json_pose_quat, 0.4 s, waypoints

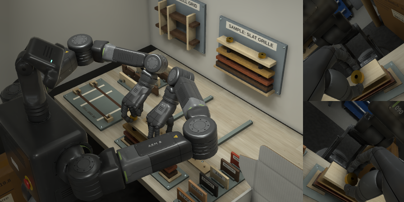R 381 -82 1003, 0 0 -100, -100 -3 0, 24, tips 15 27 125, 24 64 126, 7 67 126, -10 40 66, -21 39 60. L 380 88 1002, 0 0 -100, 100 -3 0, 27, tips 16 -25 124, 24 -67 126, 7 -66 126, -10 -43 56, -22 -41 51. Base. Camera -299 -1000 2040, 46 65 -61, 79 -61 -6
{"right": {"position": [0.381, -0.082, 1.003], "rotation": [0.001, 0.719, -0.695, 0.001], "gripper": 0.024, "thumb": [0.015, 0.027, 0.125], "index": [0.024, 0.064, 0.126], "middle": [0.007, 0.067, 0.126], "ring": [-0.010, 0.040, 0.066], "little": [-0.021, 0.039, 0.060]}, "left": {"position": [0.380, 0.088, 1.002], "rotation": [0.000, -0.717, -0.697, 0.000], "gripper": 0.027, "thumb": [0.016, -0.025, 0.124], "index": [0.024, -0.067, 0.126], "middle": [0.007, -0.066, 0.126], "ring": [-0.010, -0.043, 0.056], "little": [-0.022, -0.041, 0.051]}, "base": [0.000, 0.000, 0.000]}

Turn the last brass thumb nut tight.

{"right": {"position": [0.381, -0.082, 1.002], "rotation": [-0.001, 0.539, -0.842, 0.001], "gripper": 0.007, "thumb": [0.016, 0.039, 0.121], "index": [0.023, 0.057, 0.124], "middle": [0.006, 0.059, 0.123], "ring": [-0.010, 0.040, 0.063], "little": [-0.021, 0.039, 0.057]}, "left": {"position": [0.379, 0.089, 1.002], "rotation": [0.001, -0.539, -0.842, 0.000], "gripper": 0.036, "thumb": [0.015, -0.021, 0.124], "index": [0.023, -0.073, 0.126], "middle": [0.007, -0.073, 0.126], "ring": [-0.010, -0.040, 0.061], "little": [-0.021, -0.039, 0.057]}}
